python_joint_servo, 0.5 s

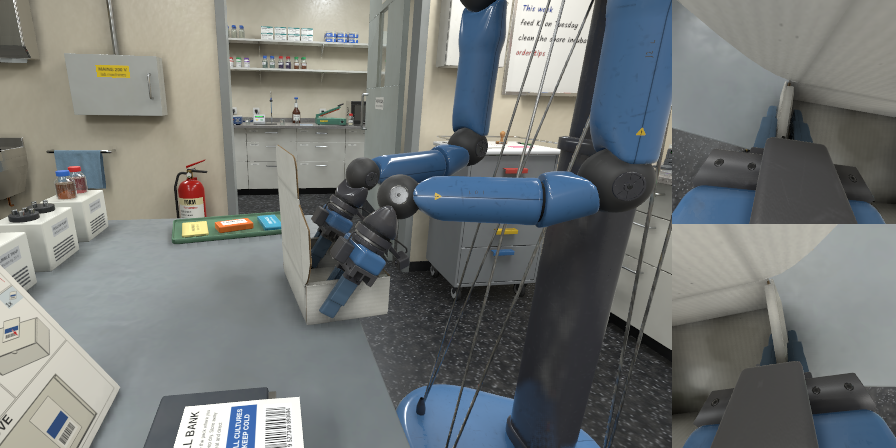R joints -20 -7 95 -8 -57 15, 483 -92 805, 52 7 -85, 13 -99 0, 13. L joints -20 -10 98 -18 -59 34, 477 131 812, 55 8 -83, 14 -99 0, 22. Torso joints 744. Base. Camera 562 739 1152, -15 -94 -30, -99 15 2
right.servo_j([-0.357, -0.125, 1.660, -0.135, -0.996, 0.267])
right.gripper.move(0.013)
left.servo_j([-0.357, -0.167, 1.707, -0.316, -1.027, 0.587])
left.gripper.move(0.022)
torso.move(0.744)
base.move(0.000, 0.000, 0.000)

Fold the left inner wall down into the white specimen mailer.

right.servo_j([-0.357, -0.133, 1.642, -0.145, -0.952, 0.277])
right.gripper.move(0.009)
left.servo_j([-0.355, -0.165, 1.703, -0.314, -1.027, 0.585])
left.gripper.move(0.011)
